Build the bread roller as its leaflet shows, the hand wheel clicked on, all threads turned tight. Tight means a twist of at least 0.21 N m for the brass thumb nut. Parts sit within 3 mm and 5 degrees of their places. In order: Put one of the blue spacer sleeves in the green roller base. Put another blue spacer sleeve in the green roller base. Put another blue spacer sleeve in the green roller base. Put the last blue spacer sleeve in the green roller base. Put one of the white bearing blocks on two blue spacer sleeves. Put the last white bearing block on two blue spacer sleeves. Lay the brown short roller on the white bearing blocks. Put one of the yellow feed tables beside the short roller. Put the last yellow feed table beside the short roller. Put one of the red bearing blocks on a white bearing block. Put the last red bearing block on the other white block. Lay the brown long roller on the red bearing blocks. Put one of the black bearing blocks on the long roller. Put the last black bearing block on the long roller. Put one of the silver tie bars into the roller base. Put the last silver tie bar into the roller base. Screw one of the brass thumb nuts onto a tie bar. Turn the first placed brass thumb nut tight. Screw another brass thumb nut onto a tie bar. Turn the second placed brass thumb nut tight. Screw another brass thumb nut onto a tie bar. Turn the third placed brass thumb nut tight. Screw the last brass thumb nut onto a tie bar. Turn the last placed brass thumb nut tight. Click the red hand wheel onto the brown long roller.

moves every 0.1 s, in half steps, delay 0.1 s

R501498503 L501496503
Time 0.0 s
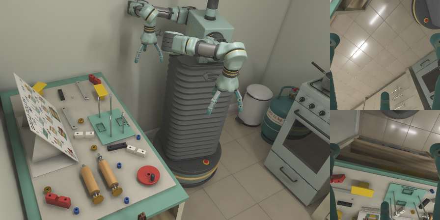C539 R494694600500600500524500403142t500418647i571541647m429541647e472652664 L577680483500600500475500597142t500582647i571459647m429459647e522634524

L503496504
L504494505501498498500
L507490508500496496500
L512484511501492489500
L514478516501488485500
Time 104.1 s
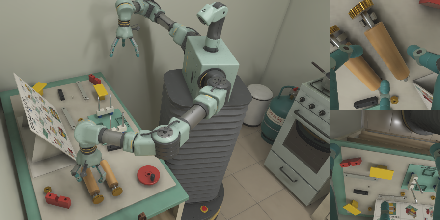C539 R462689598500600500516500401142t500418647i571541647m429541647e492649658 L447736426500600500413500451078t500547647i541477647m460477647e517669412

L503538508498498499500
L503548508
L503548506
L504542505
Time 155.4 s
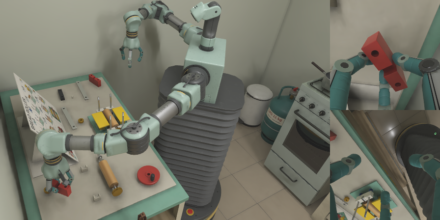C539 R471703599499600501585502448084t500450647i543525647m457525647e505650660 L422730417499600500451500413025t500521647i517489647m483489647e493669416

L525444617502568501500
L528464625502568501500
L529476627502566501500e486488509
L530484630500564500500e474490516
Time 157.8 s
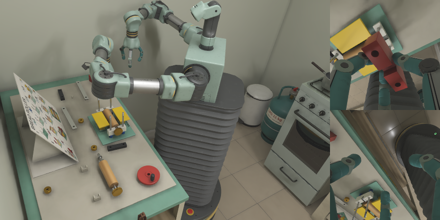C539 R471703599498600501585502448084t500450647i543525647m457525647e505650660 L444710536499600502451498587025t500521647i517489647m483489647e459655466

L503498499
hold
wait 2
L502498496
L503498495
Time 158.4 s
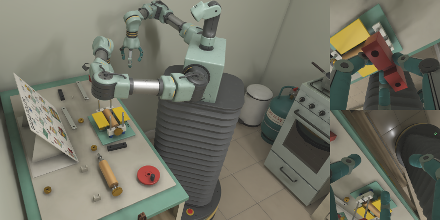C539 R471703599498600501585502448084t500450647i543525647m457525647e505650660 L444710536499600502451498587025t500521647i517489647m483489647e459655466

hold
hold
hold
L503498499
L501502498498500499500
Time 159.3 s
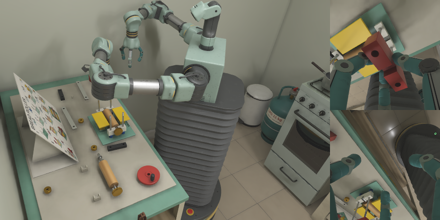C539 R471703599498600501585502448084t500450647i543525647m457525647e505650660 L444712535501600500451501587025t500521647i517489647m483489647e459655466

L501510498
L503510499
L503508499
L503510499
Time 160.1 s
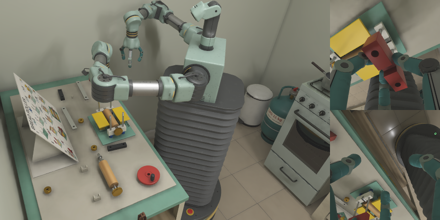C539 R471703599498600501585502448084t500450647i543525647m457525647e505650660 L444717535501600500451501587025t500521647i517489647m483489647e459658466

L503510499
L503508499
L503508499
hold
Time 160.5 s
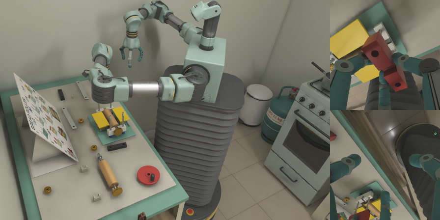C539 R471703599498600501585502448084t500450647i543525647m457525647e505650660 L444719535501600500451500587025t500521647i517489647m483489647e459660466

L503502499
hold
hold
hold
L503516499
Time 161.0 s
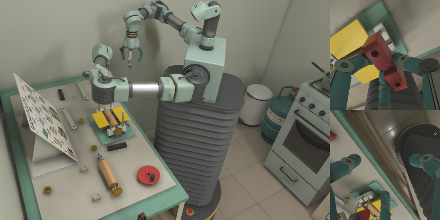C539 R471703599498600501585502448084t500450647i543525647m457525647e505650660 L445719535501600500451500587025t500521647i517489647m483489647e459660466

L503536499
L503556499
L501562498
L501558498
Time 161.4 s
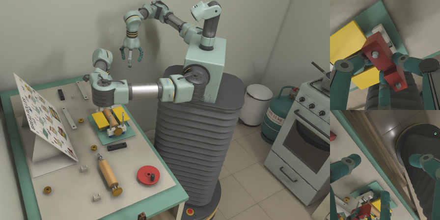C539 R471703599498600501585502448084t500450647i543525647m457525647e505650660 L444729535501600500451501587025t500521647i517489647m483489647e458666466

L503546499
L503526499
hold
hold
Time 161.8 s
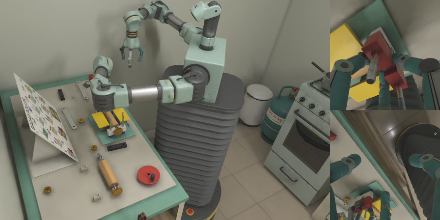C539 R471703599498600501585502448084t500450647i543525647m457525647e505650660 L445735535501600500451500587025t500521647i517489647m483489647e458670466

hold
Rt500504500i497497500m503498500 Lt500498500i500502500m500501500
Rt500512500i490494500m510494500 Lt500499500i500501500
Rt500512500i490494500m510494500 Lt500500499i501500500m499500500
Rt500507500i494496500m506496500 Lt500501499i501499500m498499500
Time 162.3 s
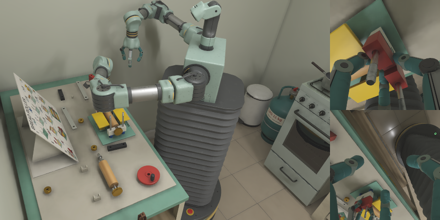C539 R471703599498600501585502448066t500460647i536521647m464521647e505650660 L445734535501600500451500587028t500523648i518488648m482488648e458670466

Rt500505499i493496499m507496499 Lt500502499i503499499m497499499
Rt500503500i497498500m503498500 Lt500503500i504498500m496498500
Rt500505499i494496498m506496498 Lt500511499i511495499m490495499
Rt500512497i486492495m514492495 Li511495500m489495500
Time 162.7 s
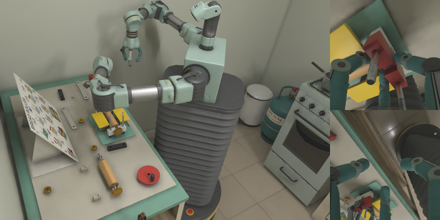C539 R471703599498600501585502448054t500465646i530517646m470518646e505650660 L445734535501600500451500587038t500528647i522485647m478486647e458670466

Rt500503499i495497499m505497499 Li508497499m492497499
Rt500496501i504503502m496502502 Lt500502500
R500500500500498500500 L502494501
R481508506500484500500 L502474501
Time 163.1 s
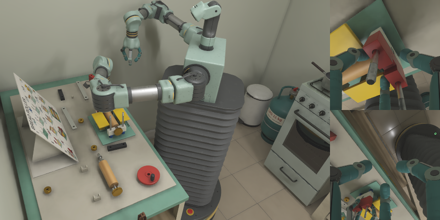C539 R471703599498600501585502448050t500466646i528516646m472516646e505650660 L445734535501600500451500587054t500535646i530482646m470483646e458670466

R458520512500468500500 L502448501
R429534520500448500500m499501500 L501420498
R408544526500432500500 L504404493
R394552531500422500500 L511404465
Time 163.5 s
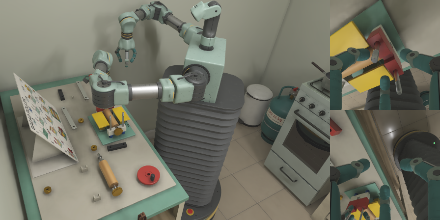C539 R460709602499600501596501473054t500465646i530518647m470517647e503651658 L444723535501600500451500587054t500535646i530482646m470482646e459662466

R389554532500418500500 L521418432
R389554532500416500500 L531444401
R387554532502414501500 L538464382
R387554532502414501500 L540476374
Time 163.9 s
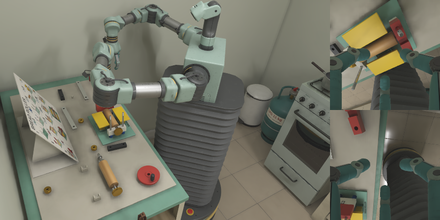C539 R437720609500600500595500531054t500465646i530518647m470518647e496654651 L450711517500600500451500587054t500535646i530482646m470483646e465655451

R388554530500416500500 L538478373
R398554528499424502500 L537480380
R410554526499434502500 L536480386
R438554520499452502500 L538480387
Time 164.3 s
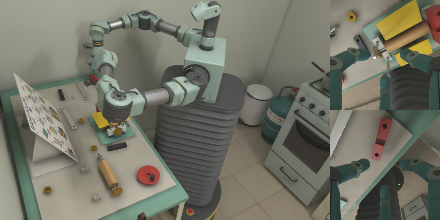C539 R420729613501600500575500566054t500465646i530518647m470518647e487661637 L455708498500600500451500587054t500535646i530482646m470483646e478654431

R468550510499472502500 L538478382499500502500
R491538504 L539478381
R501518503 L537478384
L533482402
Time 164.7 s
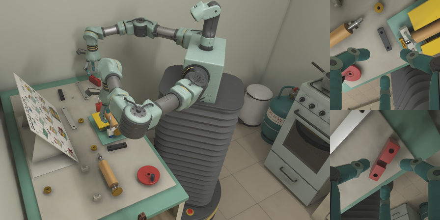C539 R416737615500600499566500575054t500465646i530518647m470518647e484666631 L463704474499600501451499587054t500535646i530482646m470482646e496655415

L525486425
L516492456
L507494481
hold
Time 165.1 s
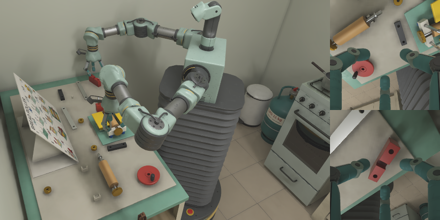C539 R415737615500600500566500575054t500465646i530518647m470518647e484666631 L465703466500600500451500587054t500535646i530482646m470483646e505657409

hold
hold
hold
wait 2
R506496501 L503496504
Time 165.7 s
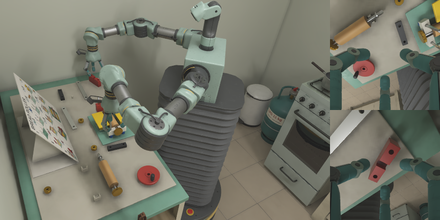C539 R415737615500600500566500575054t500465646i530518647m470518647e484666631 L465703466500600500451500587054t500535646i530482646m470483646e505657409

hold
hold
R505498503
hold
hold
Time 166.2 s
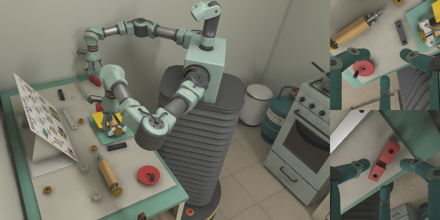C539 R416737615500600500566500575054t500465646i530518647m470518647e484666631 L465703466500600500451500587054t500535646i530482646m470483646e505657409

R504514500
R505532498502500501500
R508548497
R507554499
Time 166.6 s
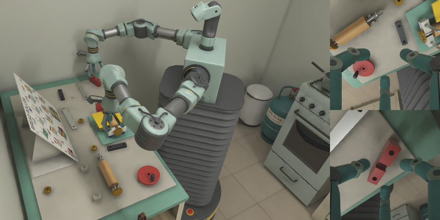C539 R416742614500600500566500575054t500465646i530518647m470518647e484669631 L465703466500600500451500587054t500535646i530482646m470483646e505657409

R506546501
R504536500
R504518500500500500500
R504508500
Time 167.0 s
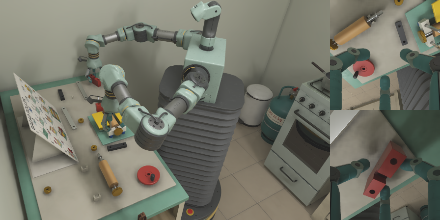C539 R416749614500600500566500575054t500465646i530518647m470518647e484674630 L465703466500600500451500587054t500535646i530482646m470483646e505657409

hold
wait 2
Rt500507502i495497502m505497502
hold
Rt500509501i494496501m506497501
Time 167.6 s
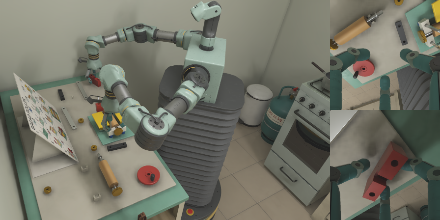C539 R416749614500600500566500575049t500468647i528517648m472517648e484674630 L465703466500600500451500587054t500535646i530482646m470483646e505657409

Rt500511499i492495499m508495499
Ri492495498m508495498
Ri493496499m507496499
Rt500506498i492495498m508495498
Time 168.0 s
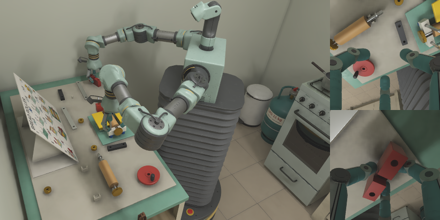C539 R416749614500600500566500575031t500478648i521513648m479513648e484674630 L465703466500600500451500587054t500535646i530482646m470483646e505657409

Rt500509497i492494497m508494498
Rt500512495i491492496m508492497
Rt500515494i492491495m508491496
Rt500517493i492489495m507489495
Rt500518492i493488495m506488495
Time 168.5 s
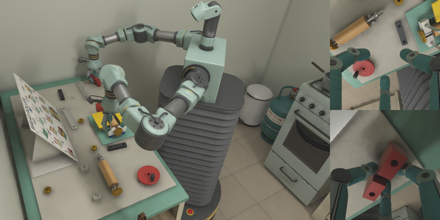C539 R416749614500600500566500575025t500478648i516511647m483511647e484674630 L465703466500600500451500587054t500535646i530482646m470483646e505657409

hold
R504494500
R504474500
R510452498
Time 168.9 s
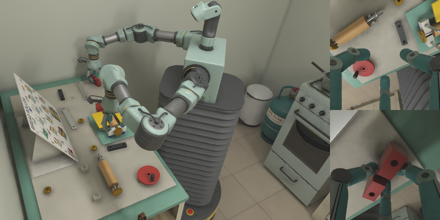C539 R416749614500600500566500575025t500479647i516511647m484511647e484673630 L465703466500600500451500587054t500535646i530482646m470483646e505657409

R535434493
R566430485
R591426482
R600426477
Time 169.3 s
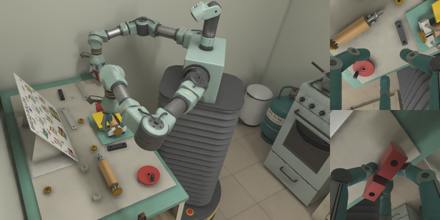C539 R427735611499600501566500575025t500479647i516511647m484511647e489664641 L465703466500600500451500587054t500535646i530482646m470483646e505657409

R603426475
R604426473
R604426473e542462549
R603424475 L502498501
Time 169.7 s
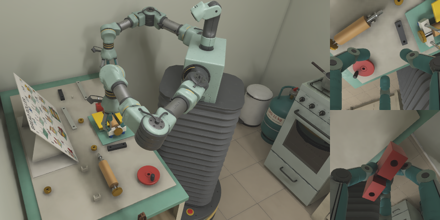C539 R443724607499600501566500575025t500479647i516511647m483511647e497655652 L465703466500600500451500587054t500535646i530482646m470483646e505657409

R603426475
R603426475
R601428475
R593432476
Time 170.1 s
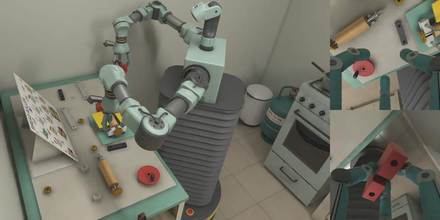C539 R461711603499600501566500575025t500479647i516511647m483511647e504648659 L465703466500600500451500587054t500535646i530482646m470483646e505657409

R575444480
R557458486
R533476492
hold
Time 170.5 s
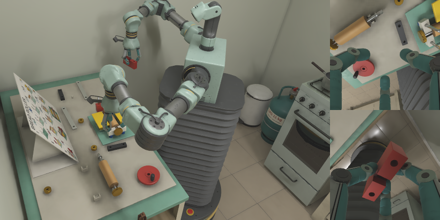C539 R473703600500600500566500575025t500479647i516511647m483511647e508643661 L465703466500600500451500587054t500535646i530482646m470483646e505657409

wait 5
R502498501
hold
hold
B500500502
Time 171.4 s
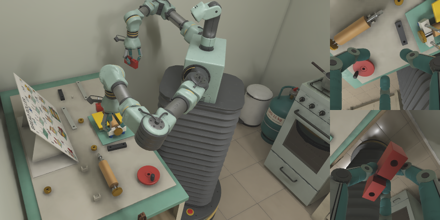C539 R472703600500600500566500575025t500479647i516511647m483511647e508643661 L465703466500600500451500587054t500535646i530482646m470483646e505657409

B500499509
B501498521
B502496534
B502494546
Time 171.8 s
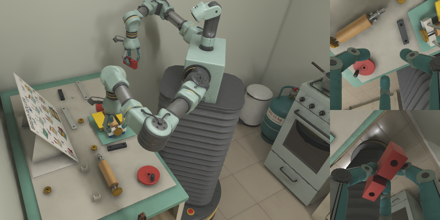C539 R470703596500600500563500577025t500479647i516511647m483511647e501643658 L468703463500600500447500585054t500535646i530482646m470483646e512657407

B503493556
B503493564
B504492570
B504491575
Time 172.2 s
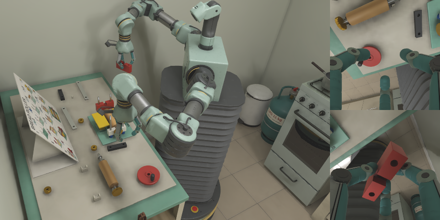C539 R461703582500600500549500587025t500479647i516511647m483511647e480643647 L482703450500600500434500575054t500535646i530482646m470483646e537657402

B504491578
B504491579
B505491578
B504492575
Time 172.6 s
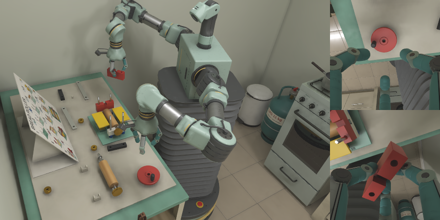C539 R454703560500600500528500596025t500479647i516511647m483511647e456643628 L505703437500600500418500557054t500535646i530482646m470483646e569657403

B504492570
B503493563
B503494554
B502495543
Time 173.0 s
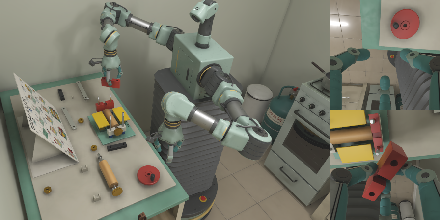C539 R451703539500600500506500600025t500479647i516511647m483511647e441643608 L528703429500600500408500538054t500535646i530482646m470483646e594657409

B502496532
B501497521
hold
hold
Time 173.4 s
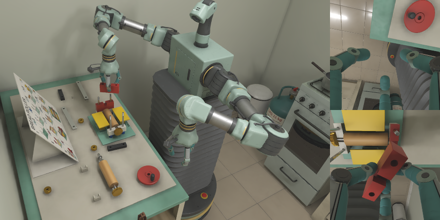C539 R451703532500600500499500600025t500479647i516511647m483511647e437643601 L535703428500600500405500532054t500535646i530482646m470483646e603657413

hold
hold
hold
R507498486500492500500
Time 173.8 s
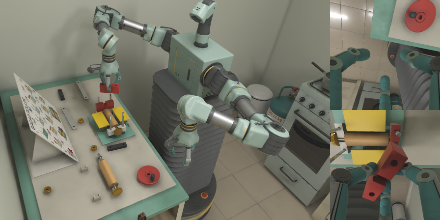C539 R451703532500600500499500600025t500479647i516511647m483511647e437643601 L535703428500600500405500532054t500535646i530482646m470483646e602657413

R516500465500482500500
R526502437500468500500
R531502419500460500500
R536502404498454499500
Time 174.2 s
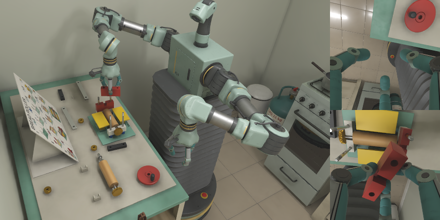C539 R456704521500600501480499598025t500479647i516511647m483511647e437642591 L535703428500600500405500532054t500535646i530482646m470483646e602657413

R540502401498452499500
R539508407498454499500
R531516422500460500500
R521526450498472499500
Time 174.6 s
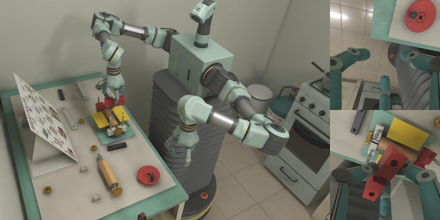C539 R462706506500600501456499590025t500479647i516511647m483511647e440642572 L535703428500600500405500532054t500535646i530482646m470483646e602657413

R509530478
R504522497497496501500
hold
hold
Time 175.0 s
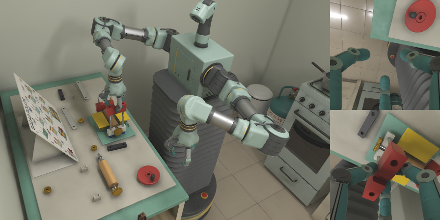C539 R463710502500600500451500587025t500479647i516511647m483511647e440645569 L535703428500600500405500532054t500535646i530482646m470483646e602657413

hold
hold
R499500502
R499504502
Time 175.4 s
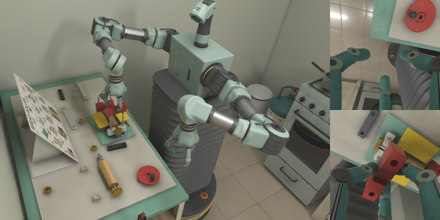C539 R463710502500600500451500587025t500479647i516511647m483511647e440645569 L535703428500600500405500532054t500535646i530482646m470483646e602657413

R501508503
R501508503
R503508504
R501510503
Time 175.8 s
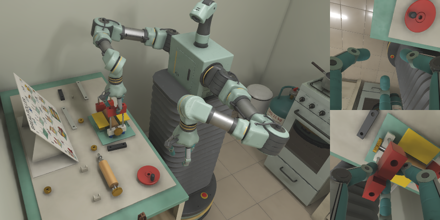C539 R463712502500600500451500587025t500479647i516511647m483511647e440646569 L535703428500600500405500532054t500535646i530482646m470483646e602657413

R501510503
R501510503501500498500
R501510503
R501510503
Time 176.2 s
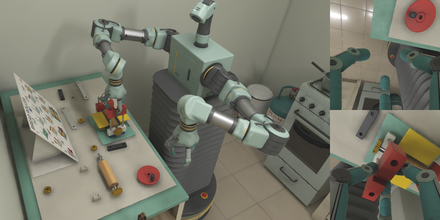C539 R463715502501600500451500587025t500479647i516511647m483511647e439647568 L535703428500600500405500532054t500535646i530482646m470483646e602657413

R501510503
R501508503
R501508503
R501510503
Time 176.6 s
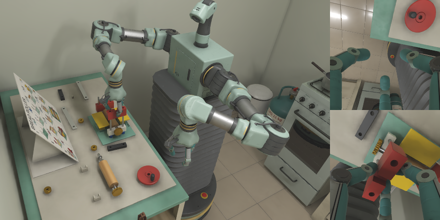C539 R463717502501600500451500587025t500479647i516511647m483511647e439649568 L535703428500600500405500532054t500535646i530482646m470483646e602657413

R501510503
R501510503
R501508503
R501496503
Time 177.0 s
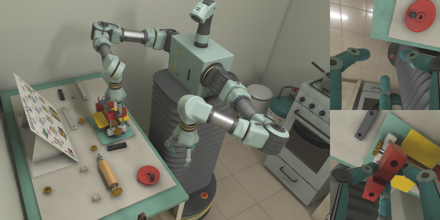C539 R463718502501600500451500587024t500479647i516511647m484511647e439650568 L535703428500600500405500532054t500535646i530482646m470483646e602657413

hold
hold
hold
hold
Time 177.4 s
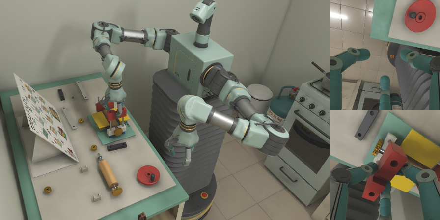C539 R463718502501600500451500587025t500479647i516511647m483511647e439650568 L535703428500600500405500532054t500535646i530482646m470483646e602657413

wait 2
R503498504
R502500505
hold
R498498504
hold
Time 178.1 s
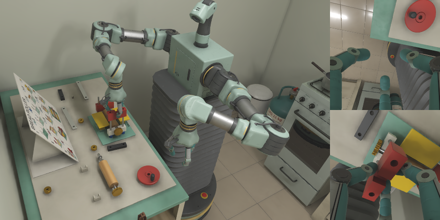C539 R463718502501600500451500587025t500479647i516511647m483511647e439650568 L535703428500600500405500532054t500535646i530482646m470483646e602657413

R500498500
hold
R503498499
R501498503
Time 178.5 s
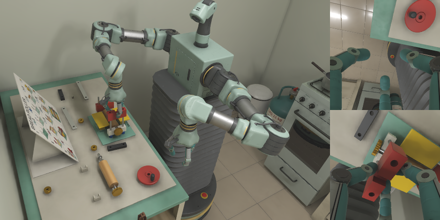C539 R463718502501600500451500587025t500479647i516511647m483511647e439650568 L535703428500600500405500532054t500535646i530482646m470483646e602657413

hold
R500502504
R501506503
hold
hold
